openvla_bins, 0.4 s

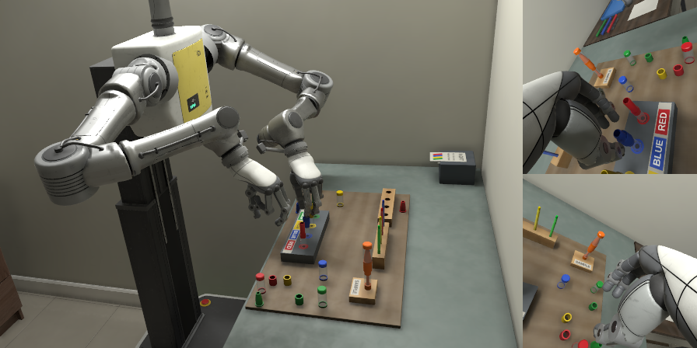R 17 97 1178, 10 90 43, 83 16 -53, 46, tips 14 20 134, 26 82 136, 6 82 135, -11 43 71. L 121 93 1363, 10 91 41, -41 -33 85, 29, tips 15 -28 135, 26 -73 135, 7 -73 135, -11 -44 66. Camera 793, -10 -90 -42

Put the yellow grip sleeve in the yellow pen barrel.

144 176 150 131 163 145 88 128 129 128 128 125 128 128 126 128 128 128 128 154 73 149 125 99 115 73 128 128 128 128 128 128 128 128 128 128 128 130
